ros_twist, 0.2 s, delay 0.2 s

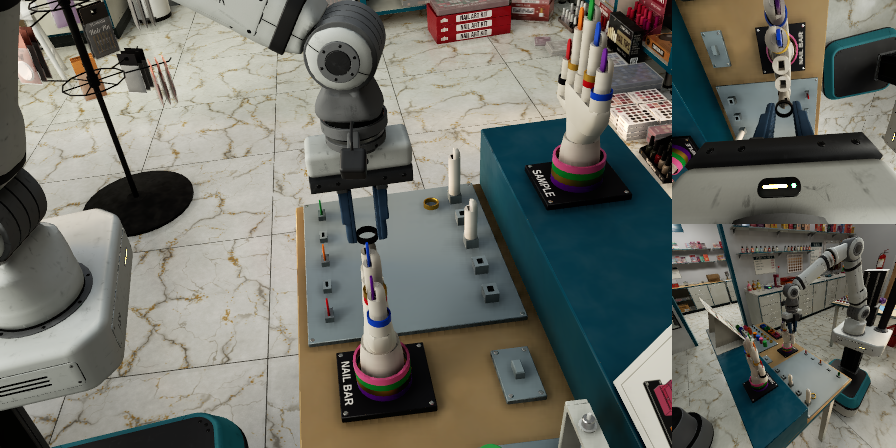R 531 -196 189, 0 0 -100, -99 14 0, 24. Camera 430 -781 649, 9 79 -60, 97 -20 -12

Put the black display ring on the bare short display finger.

twist: {linear: {x: -0.003, y: 0.000, z: -0.058}, angular: {x: 0.00, y: 0.00, z: 0.00}}
gripper: {position: 0.021}
